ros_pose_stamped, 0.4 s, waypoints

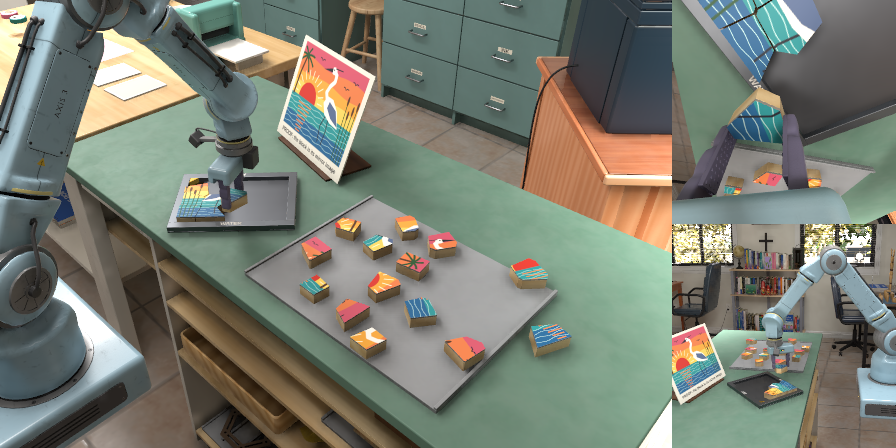R 528 79 86, -1 3 -100, 89 45 0, 48. Base. Camera -91 -781 754, 58 56 -59, 69 -73 -1
pose: {position: {x: 0.5278, y: 0.0786, z: 0.0855}, orientation: {x: -0.523, y: -0.852, z: -0.009, w: 0.013}}
gripper: {position: 0.0483}
base: {forward: 0.0000, left: 0.0000, turn_left: 0.000}

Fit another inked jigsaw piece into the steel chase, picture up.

pose: {position: {x: 0.5457, y: 0.1115, z: 0.0712}, orientation: {x: -0.386, y: -0.923, z: -0.002, w: -0.001}}
gripper: {position: 0.0407}
base: {forward: 0.0000, left: 0.0001, turn_left: 0.000}
